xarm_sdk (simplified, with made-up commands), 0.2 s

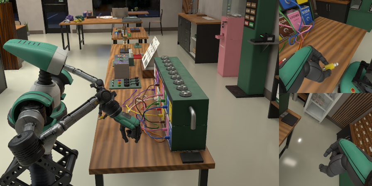R 475 -328 264, 1 0 -100, 99 -17 1, 14, tips 15 27 124, 15 67 125, 7 43 74, -10 40 66, -21 39 59. L 301 274 89, -32 -40 -86, -84 54 6, 4, tips 16 -32 124, 16 -59 125, 6 -45 63, -10 -43 56, -22 -42 51. Base. Camera 469 -1383 875, 4 93 -36, 100 -5 -2
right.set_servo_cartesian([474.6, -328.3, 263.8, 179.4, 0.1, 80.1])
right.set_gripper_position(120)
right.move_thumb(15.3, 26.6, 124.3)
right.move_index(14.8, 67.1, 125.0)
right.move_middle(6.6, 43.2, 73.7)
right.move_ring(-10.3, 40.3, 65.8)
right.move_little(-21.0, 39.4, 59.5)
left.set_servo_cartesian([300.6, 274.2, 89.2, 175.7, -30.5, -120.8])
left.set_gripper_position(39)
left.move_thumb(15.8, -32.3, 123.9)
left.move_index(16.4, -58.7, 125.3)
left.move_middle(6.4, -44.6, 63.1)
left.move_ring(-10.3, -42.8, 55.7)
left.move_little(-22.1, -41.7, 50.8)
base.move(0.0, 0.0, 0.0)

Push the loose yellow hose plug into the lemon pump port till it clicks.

right.set_servo_cartesian([474.8, -328.3, 263.4, 179.4, 0.0, 80.1])
right.move_thumb(15.1, 26.2, 124.2)
right.move_index(14.6, 66.6, 125.0)
right.move_middle(6.5, 42.8, 73.3)
right.move_ring(-10.3, 40.2, 65.7)
right.move_little(-20.6, 39.5, 59.6)
left.set_servo_cartesian([329.6, 243.0, 108.9, 171.8, -30.2, -104.3])
left.set_gripper_position(0)
left.move_thumb(17.8, -51.3, 116.9)
left.move_index(18.4, -39.7, 117.3)
left.move_middle(6.3, -44.6, 63.1)
left.move_ring(-10.6, -43.2, 55.3)
left.move_little(-21.8, -41.9, 50.9)
